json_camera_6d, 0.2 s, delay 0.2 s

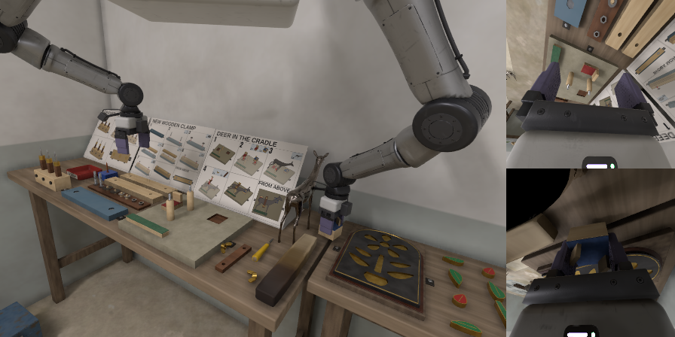R 245 181 831, -6 95 31, 71 -18 68, 51. L -404 -73 897, -6 95 31, 29 -28 92, 90. Base. Camera 467, 6 -95 -31
{"right": {"position": [0.245, 0.181, 0.831], "rotation": [-0.705, -0.258, 0.660, 0.707, -0.180, 0.684], "gripper": 0.051}, "left": {"position": [-0.404, -0.073, 0.897], "rotation": [-0.955, -0.145, 0.257, 0.289, -0.280, 0.916], "gripper": 0.090}, "base": [0.000, 0.000, 0.000]}

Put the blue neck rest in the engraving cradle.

{"right": {"position": [0.239, 0.095, 0.792], "rotation": [-0.736, -0.250, 0.629, 0.675, -0.192, 0.713], "gripper": 0.041}, "left": {"position": [-0.403, -0.073, 0.897], "rotation": [-0.955, -0.145, 0.258, 0.289, -0.280, 0.915], "gripper": 0.090}, "base": [0.000, 0.000, 0.000]}
